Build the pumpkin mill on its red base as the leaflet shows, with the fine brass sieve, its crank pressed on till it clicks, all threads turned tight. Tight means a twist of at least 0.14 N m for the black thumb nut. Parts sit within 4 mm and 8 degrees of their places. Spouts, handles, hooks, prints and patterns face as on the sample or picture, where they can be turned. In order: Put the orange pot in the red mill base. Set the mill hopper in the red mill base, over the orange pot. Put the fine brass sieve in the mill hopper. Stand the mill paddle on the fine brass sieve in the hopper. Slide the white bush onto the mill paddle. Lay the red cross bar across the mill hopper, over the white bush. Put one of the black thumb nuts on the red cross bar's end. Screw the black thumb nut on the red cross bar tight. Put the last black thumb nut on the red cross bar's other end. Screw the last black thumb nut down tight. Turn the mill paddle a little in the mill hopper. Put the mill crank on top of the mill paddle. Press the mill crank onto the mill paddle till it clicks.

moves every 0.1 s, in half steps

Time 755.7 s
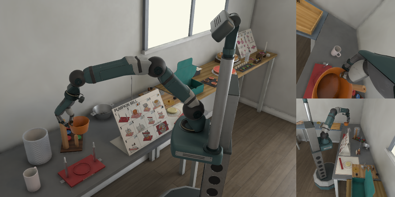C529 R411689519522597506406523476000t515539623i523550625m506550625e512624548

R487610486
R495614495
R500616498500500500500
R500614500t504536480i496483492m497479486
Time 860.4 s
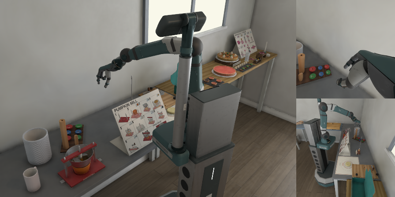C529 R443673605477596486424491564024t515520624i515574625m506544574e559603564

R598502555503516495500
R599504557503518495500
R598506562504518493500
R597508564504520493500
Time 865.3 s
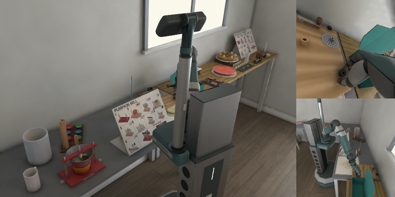C529 R560753714500600500500500600018t515524625i515571625m506543574e563634628

Rt500505500i500495500
Rt500505500i500495500
Ri500495500
Rt500505500i500494500
Rt500503499i500496499
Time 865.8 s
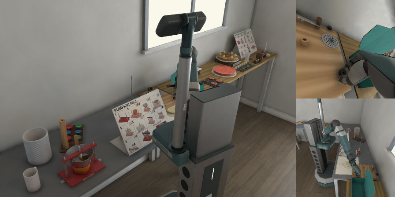C529 R560753714500600500500500600010t515529625i515565626m506543574e563634628

Rt501508497i501492497m500500497
R500502500t501512496i502488496
R500500500i502489497m500500497
R500488500t501512497m500500497
R500472500i501489497m500500497
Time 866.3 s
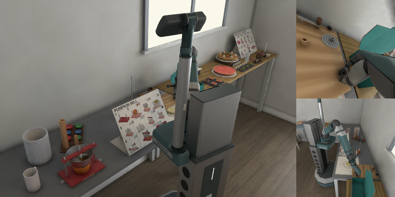C529 R560752714500600500500500600009t515530624i516565625m506544571e563633627

R500450500m500500497
R500432500
R500412500m500500497
R498396499
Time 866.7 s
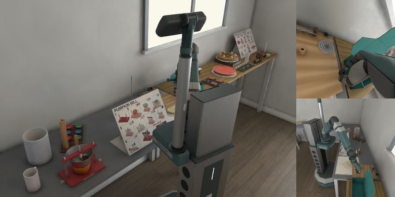C529 R560741714500600500500500600009t515530624i515564625m506544568e563626620

R493390500
R484392500500496500500m500500497
R462402501500492500500
R437414500500488500500
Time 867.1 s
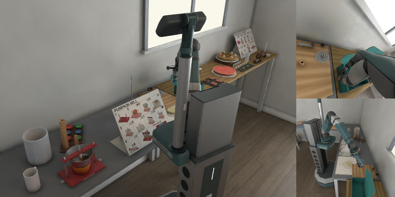C529 R556715714500600500498500600009t515530624i515564625m507544564e562618609

R416438497500484500500m500501499
R400458493497482501500
R390476489499480502500
R386490485500480500500
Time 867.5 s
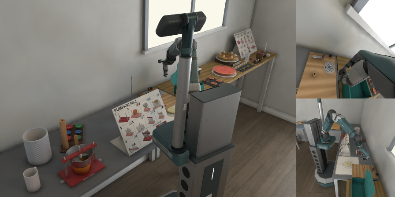C529 R536705713500600500485500599010t515530624i515565625m507545563e556615606

R386496482500478500500
R386498478500480500500
R387498471500480500500
R390496466500480500500
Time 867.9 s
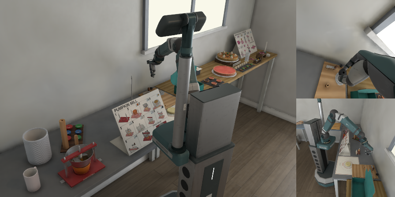C529 R512704708500600500469500595010t515530624i515565625m507545563e549616605

R390498462500480500500
R392498458500480500500
R393498454500480500500
R395498450499480502500
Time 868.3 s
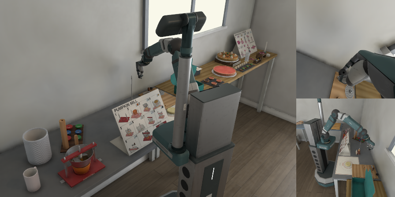C529 R490704700501600500455501589010t515530624i515565625m507545563e542617603

R398498445499480502500
R400498442502480501500
R402498438502480501500
R405498436500480500500
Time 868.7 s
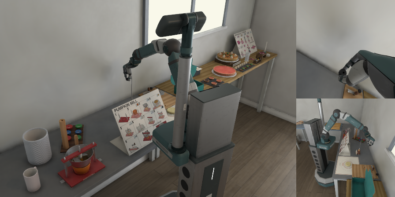C529 R469703688500600500442500581010t515530624i515565625m507545563e536617600

R409496431500480500500
R411496427499480502500
R413496424499480502500
R416498421500480500500
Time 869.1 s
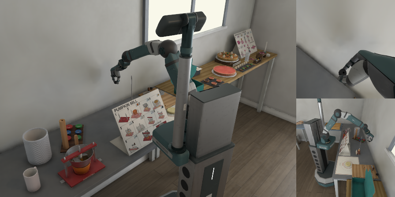C529 R452703675500600500431500573010t515530624i515565625m507545563e530618596

R420498419500480500500
R420498414500480500500
R425498410499480502500
R429498408499480502500
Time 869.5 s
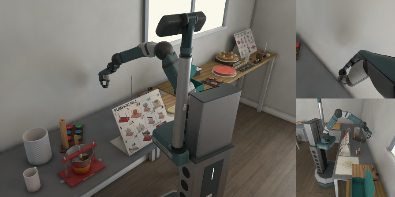C529 R433702655500600500420500560010t515530624i515565625m507545563e525618591

R433496408500480500500
R435498404500480500500
R440498400499480502500
R445496399499482502500
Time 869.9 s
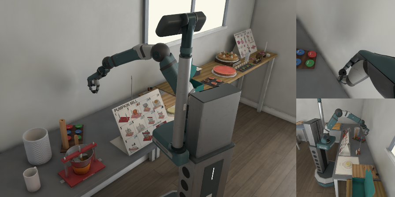C529 R421702638500600500413500549010t515530624i515565625m507545563e520619585

R448496398500480500500
R451498397498480499500
R454498392498480499500
R459498391499480502500
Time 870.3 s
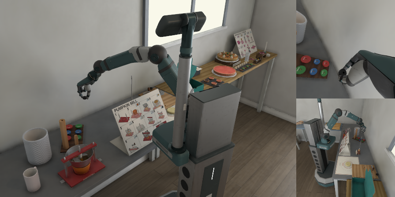C529 R409701613501600500406501533010t515530624i515565625m507545563e516619579

R464498391499480502500t500511497i502488497
R468498391500482500500
R472496389500480500500
R476496386500480500500
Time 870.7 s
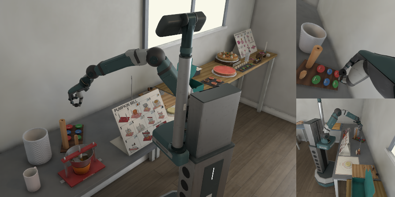C529 R402701590500600500402500519010t514530624i515564625m507545563e513620572

R480498387499482502500
R485498387499482502500
R489496385500480500500
R493496385500480500500
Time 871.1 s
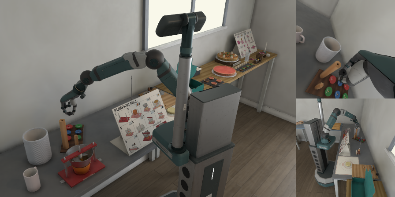C529 R399700566500600500400500504010t514530624i515564625m507545563e512620565

R497498385498482499500
R500498384498482499500
R505498385500480500500
R509498385500480500500
